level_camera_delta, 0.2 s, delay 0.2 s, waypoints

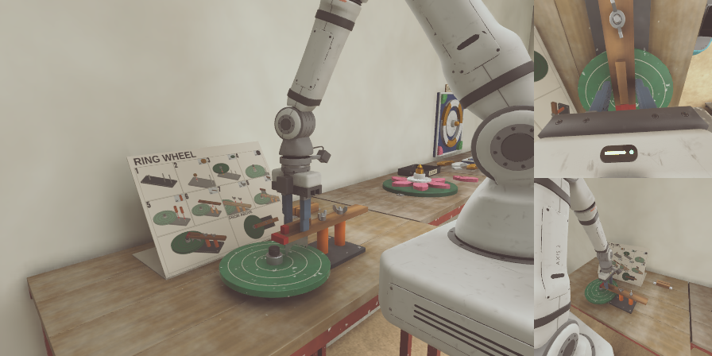R 58 259 734, 0 100 0, 66 0 -75, 40. Base. Camera 370, -1 20 98, 100 3 0

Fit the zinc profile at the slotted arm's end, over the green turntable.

R500495500500501501500 B500500500
